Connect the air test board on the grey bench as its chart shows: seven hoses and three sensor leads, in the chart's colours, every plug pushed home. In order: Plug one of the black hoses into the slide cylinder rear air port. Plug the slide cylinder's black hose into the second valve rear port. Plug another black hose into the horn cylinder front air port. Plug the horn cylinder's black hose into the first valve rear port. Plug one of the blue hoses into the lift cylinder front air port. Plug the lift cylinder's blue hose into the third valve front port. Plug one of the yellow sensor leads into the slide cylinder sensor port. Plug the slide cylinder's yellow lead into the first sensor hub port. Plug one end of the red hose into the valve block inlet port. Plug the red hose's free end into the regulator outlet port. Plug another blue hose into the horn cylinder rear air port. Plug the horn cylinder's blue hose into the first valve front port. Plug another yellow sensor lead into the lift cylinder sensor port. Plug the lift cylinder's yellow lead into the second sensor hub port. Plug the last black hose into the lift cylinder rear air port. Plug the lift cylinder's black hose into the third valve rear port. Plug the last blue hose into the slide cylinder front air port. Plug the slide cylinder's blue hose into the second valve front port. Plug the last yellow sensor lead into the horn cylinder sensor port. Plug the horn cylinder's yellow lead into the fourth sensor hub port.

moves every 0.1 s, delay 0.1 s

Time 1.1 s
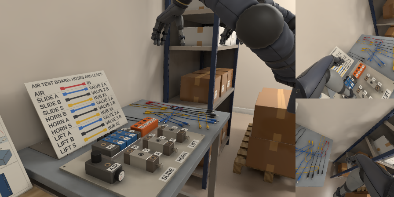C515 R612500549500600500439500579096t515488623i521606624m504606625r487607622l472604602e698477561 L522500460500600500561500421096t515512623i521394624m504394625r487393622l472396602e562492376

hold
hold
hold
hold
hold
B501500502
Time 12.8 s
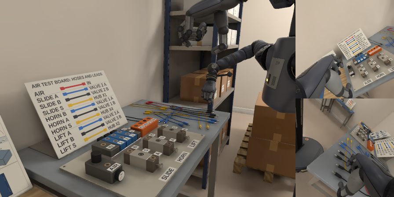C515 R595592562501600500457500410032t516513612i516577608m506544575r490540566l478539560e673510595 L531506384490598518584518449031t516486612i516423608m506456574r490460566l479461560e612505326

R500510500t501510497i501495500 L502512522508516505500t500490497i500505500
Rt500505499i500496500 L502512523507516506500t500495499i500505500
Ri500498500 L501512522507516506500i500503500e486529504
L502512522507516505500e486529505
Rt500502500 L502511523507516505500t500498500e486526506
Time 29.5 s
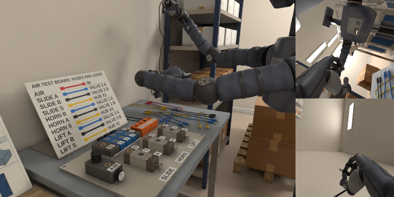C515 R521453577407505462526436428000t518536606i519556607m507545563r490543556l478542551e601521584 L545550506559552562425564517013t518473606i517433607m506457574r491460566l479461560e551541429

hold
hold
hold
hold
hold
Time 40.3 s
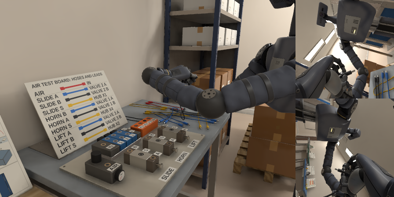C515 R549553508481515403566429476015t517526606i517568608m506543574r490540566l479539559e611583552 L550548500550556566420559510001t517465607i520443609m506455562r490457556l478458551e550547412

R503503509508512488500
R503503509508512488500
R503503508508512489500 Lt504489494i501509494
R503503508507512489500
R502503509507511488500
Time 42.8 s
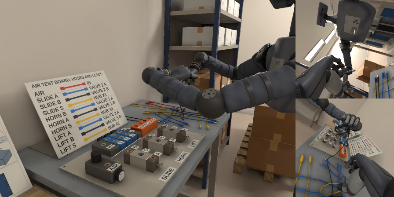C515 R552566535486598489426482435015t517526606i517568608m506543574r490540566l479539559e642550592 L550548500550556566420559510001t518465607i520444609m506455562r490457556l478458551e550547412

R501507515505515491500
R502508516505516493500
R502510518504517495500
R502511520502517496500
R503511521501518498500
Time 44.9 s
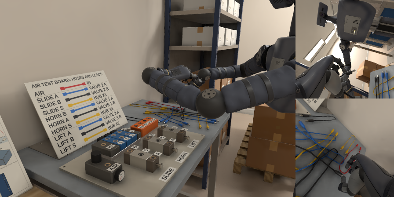C515 R557596571500600500405500531015t517526606i517568608m506543574r490540566l479539559e656545595 L550548500550556566420559510001t518465607i520444609m506455562r490457556l478458551e550547412

R501508499
R502515498
R504516497
R506513497
R508507496501500500500 Lt504488493i500509495
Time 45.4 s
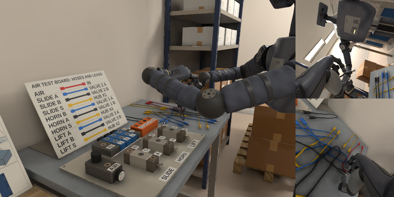C515 R558601570500600500405500531015t517526606i517568608m506543574r490540566l479539559e656547594 L550548500550556566420559510001t518465607i520444609m506455562r490457556l478458551e550547412

R510502496
R512503496500500499500
R511504496
R507504498
R503504499i500498500
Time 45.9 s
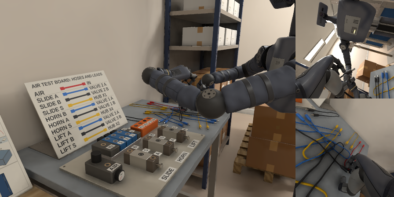C515 R563603568500600501405500531015t517526606i517569608m506543574r490540566l479539559e659544595 L550548500550556566420559510001t520465607i518443609m506455562r490457556l478458551e550547412

Ri500497500
Lt501489494i502508496
hold
Ri500497501
Li501509495
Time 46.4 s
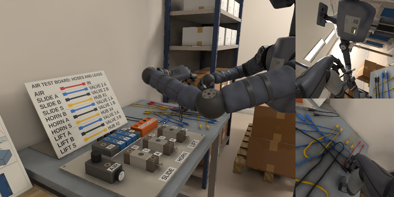C515 R563603568500600501405499531015t517526606i517569607m506543574r490540566l479539559e660544595 L550548500550556566420559510001t520465607i519443609m506455562r490457556l478458551e550547412

Ri500496501
hold
R502500499
R502497500
R504498499
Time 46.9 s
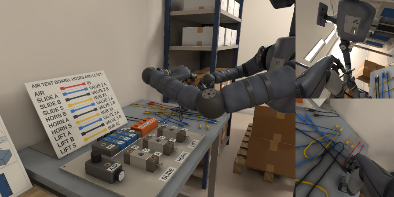C515 R563603568500600501405500531014t517526606i517567608m506543574r490540566l479539559e660543595 L550548500550556566420559510001t520465607i518443609m506455562r490457556l478458551e550547412

R506499498i500499499
R508499497i500501499
R510500497i500502499
R509502497
R506503498
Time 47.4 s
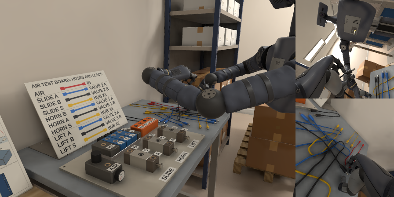C515 R567602567500600500405500531014t517526606i517567608m506543574r490540566l479539559e661538596 L550548500550556566420559510001t520465607i518443609m506455562r490457556l478458551e550547412

R503503499 Lt500489494i502509494
R502504500
hold
hold
Ri500500501
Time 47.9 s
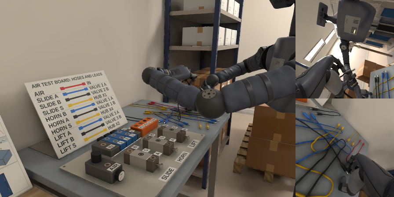C515 R569604566500600500405500531014t517526606i517568607m506543574r490540566l479539559e662537596 L550548500550556566420559510001t520465606i518443609m506455562r490457556l478458551e550547412

hold
R500501499500502500500
R499501499500505500500
R499501499500506500500i499500501
R499501499500506500500
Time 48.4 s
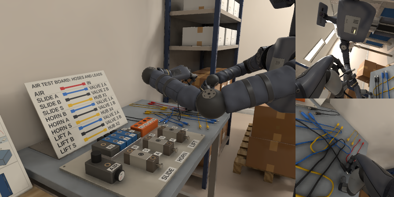C515 R569604566500600500406500534014t517526606i518567607m506543574r490540566l479539559e662539596 L550548500550556566420559510001t520465606i518443609m506455562r490457556l478458551e550547412

R499501499500506500500
R499501499500506500500
R499501499500506499500
R499501500500507499500i499502502
R499501500500507500500 Lt499490494
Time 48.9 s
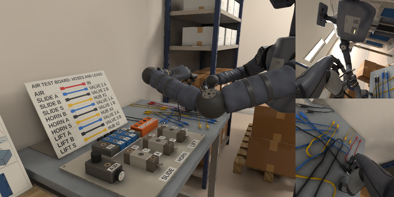C515 R568604565500600500411500545014t517526606i517567607m506543574r490540566l479539559e661545594 L550548500550556566420559510001t520465606i518443609m506455562r490457556l478458551e550547412

R499502499500506500500
R499502499500506500500
R499502500500506499500i499503501
R498502500500506499500
R498502500500506500500
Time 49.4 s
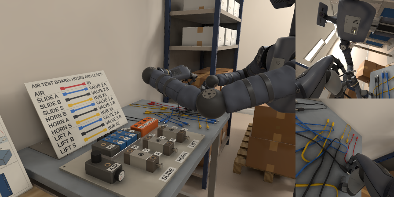C515 R568604565500600500417500555014t517526606i517566608m506543574r490540566l479539559e659552592 L550548500550556566420559510001t518465606i518443609m506455562r490457556l478458551e550547412

R499501499500506500500i499503502
R499501499500506499500
Ri499503502
hold
hold
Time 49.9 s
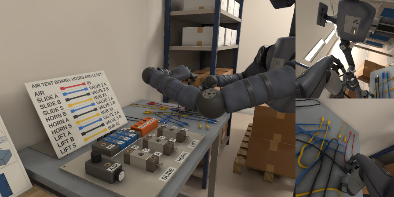C515 R567604565500600500423500563014t517526606i517567608m506543574r490540566l479539559e657556589 L550548500550556566420559510001t518465606i518443609m506455562r490457556l478458551e550547412

Rt500505500i500496501
Ri500495500
hold
Ri501495500
Rt500501500i500495500
Rt500501500
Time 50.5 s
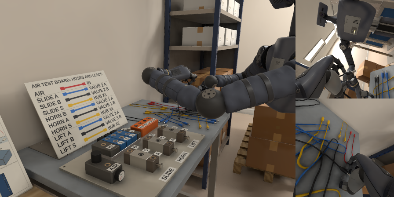C515 R567604565500600500423500563007t517531606i518563608m506543574r490540566l479539559e657557589 L550548500550556566420559510001t518465606i518443609m506455562r490457556l478458551e550547412

Rt500502500i500495500
Rt500503500i500495500
Rt500503500
Rt500501499i500498499
Rt502509495i502491495m500500498r500500498l500500498
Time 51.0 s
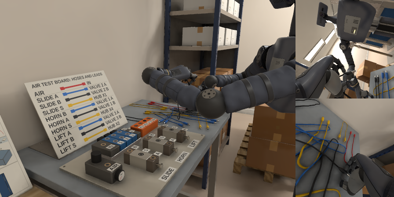C515 R567604565500600500423500563002t517534607i518558608m506543574r490540566l479539559e657557589 L550548500550556566420559510001t518465606i518443609m506455562r490457556l478458551e550547412

Rt503517490i504484490m501500497r500500497
R500495500499500501500t503519488i504482488l501500497 L497500496500498501500
R501480501496498502500t503519489i504482489m500500497r500500497 L492500488499493503500
R500466499493495504500m500500497r500500497l501501498 L488501480498488504500
R498460494490494506500m500500497l500500498 L485502475497485506500e502499458
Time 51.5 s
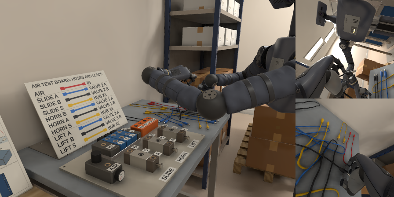C515 R567600565499600497422501562000t518536604i519556607m507543570r490540563l479539556e658553591 L548548498545558568418558505001t518465606i518443609m506455562r490457556l478458551e550547408

R494462488488493506500i504482488m500500497r500500497l500500498 L483503473497483506500e504497455
R489468480487492507500 L482502473497482506500
R485475474486491508500t502518489m500500497r500501497l500501498 L482503473496483506500
R483479471486491508500 L482502474496483506500
R482481469486491508500 L482502474497483507500
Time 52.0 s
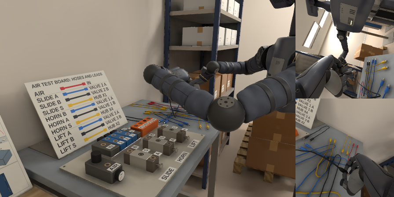C515 R563582556489596474414503550000t518536605i519556607m507543566r490540559l479540554e661541595 L537550484515566574415547475001t518465606i518443609m506455562r490457556l478458551e553547384

R482482468486491508500m500501498r500501498l500501498 L482503474497483507500e513492463
R482482468485491508500 L482503474497483506500
R482482468485491508500 L482503474497483506500
R482482468486491508500t503518490i504481487m500501499r499502499 L482503475497482506500
R481482468486491508500 L482502475497482507500
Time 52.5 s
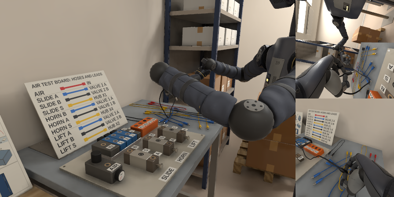C515 R552571537482583447406501534000t517536605i519556607m507544563r490541556l478541551e653553592 L526552469483570569424535446001t518465606i518443609m506455562r490457556l478458551e560543365

R481483469485491508500 L482503475496483507500
R482483468485491508500 L482503475496483506500
R482482468486492508500 L482503475497483506500
R482482468486492508500 L482503475497483507500e516488479
R482483468486491508500 L482503476497483507500
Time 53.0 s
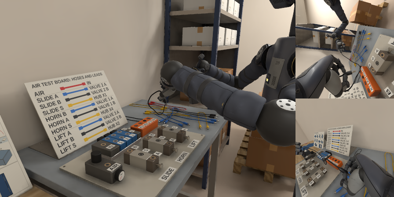C515 R542560518482563424402493518000t517536605i519556607m507545562r490543556l478542551e640565584 L514554455453570554443522421001t518465606i518443609m506455562r490457556l478458551e569539351

R481483468486491508500 L482503476497482506500
R481483468485492507500 L482504476497482506500
R481483467485492507500 L481504476496483507500
R481483467486491508500 L481504476496483507500
R481483467486491508500 L481503476497482506500
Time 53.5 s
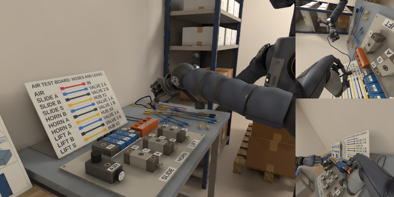C515 R531550500489537408402482504000t517536605i519556607m507545562r490543556l478542551e625576571 L503556440430565529470511405001t518465606i518443609m506455562r490457556l478458551e576534343

R481483467486492508500 L481504476497482506500
R481483467486492508500 L481504477496483507500t501489493i502511493
R481483467486492508500 L481504477496483507500
R480483467486492508500 L480504476497483507500t502487492i503513492
R482484469487492507500e474500460 L481510478497484506500t501484491i503515491
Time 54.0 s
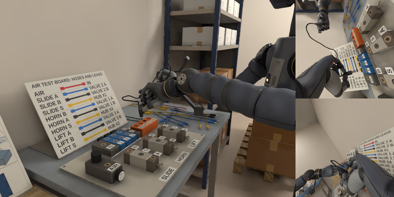C515 R521539481502511401406466494000t517536605i519556607m507545562r490543556l478542551e609582551 L491557426418557500502503400001t518465606i518443609m506455562r490457556l478458551e579533341

R485487473489493506500e478496469 L484522481497486505500t502482489i504516489
R489491482492496504500e485497477 L489530487498489504500t502481488i504518487
R495496492496498502500 L495534494498494502500t503479486i505520485
R500499499 L498533498t502480487i504519486
L500531500t502484491i504515490r500499499
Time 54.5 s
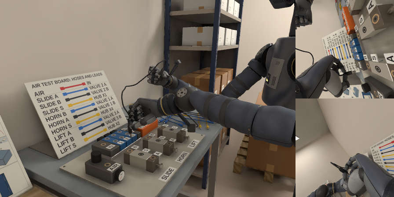C515 R514532469513494401411456491000t517536605i519556607m507545562r490543556l478542551e598581535 L484570417416550479524500403001t518465606i518443609m506455562r490457556l478458551e580542342

L501524500t501489493i502511493m500499499l500500499
Lt501490494i502510494
L500502500
Lm500500501l501500501
hold
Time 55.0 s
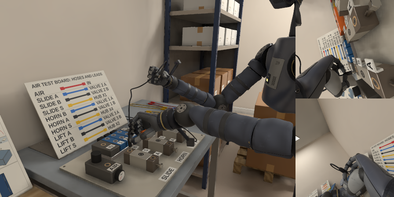C515 R514532469513494401411456491000t517536605i519556607m507545562r490543556l478542551e599582535 L484580417416549479524499403001t518465606i518443609m506454562r490456555l478458550e581547344

hold
hold
hold
hold
L501500501501500502500
L501500501503500504500
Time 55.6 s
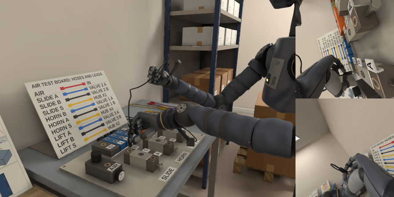C515 R514532469513494401411456491000t517536605i519556607m507545562r490543556l478542551e599582535 L484580417416549479524500403001t517465606i518443609m506454563r490456555l478458551e581547344

L501500500503500505500
L500500500503500504500
L500499501503500504500
Rt504517491i504481486 L500499501502500505500
L501500501502500505500
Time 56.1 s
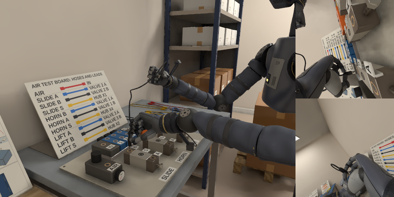C515 R514532469513494401411456491000t517536605i519556607m507545562r490543556l478542551e599582535 L484579417412543481524507403001t517465606i518443609m506454563r490456555l478458551e584551344

L501500500503500504500e504506501
L500500500
hold
R500500500
hold
hold
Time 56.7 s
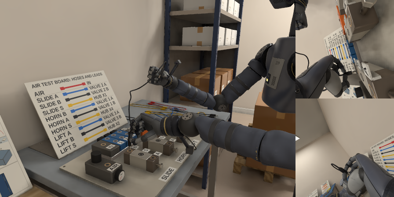C515 R514532469513494401411456491000t518536605i519556607m507545562r490543556l478542551e599582535 L484579417410540482524511403001t517465606i518443609m506454563r490456555l478458551e586553344

L500501500499500499500
L499504500498500498500
L499506500
L500507500
L501505499
hold
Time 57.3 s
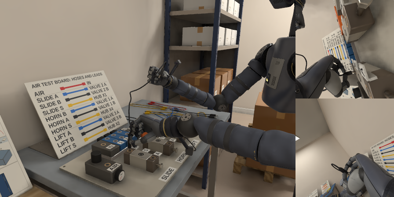C515 R514532469513494401411456491000t518536605i519556607m507545562r490543556l478542551e599582535 L483581417411541482524509403001t517465606i518443609m506454563r490456555l478458551e585554344

Lt501488493i502512492r500501500
Lt501486492i503514491
Lt502484491i501516489
L500502499t503486492i499512492m500501500
L500504499t504485491i502514491
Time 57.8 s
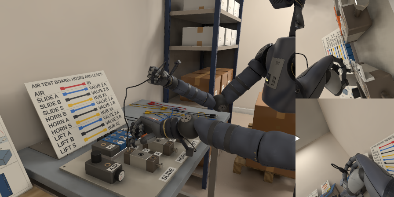C515 R514532469513494401411456491000t518536605i519556607m507545562r490543556l478542551e599582535 L484582417411541482524509403000t516459603i521450605m506454563r490457556l478458551e585554344

L500506499t501501503i499500503m500502512r500503511l501503509
L500507499t501499503
L500506499t502501501i500500501
L500503500t503491495i502509494m500499501r500500501l500500501
Lt503489493i503511492m500500497r500500497l501500497
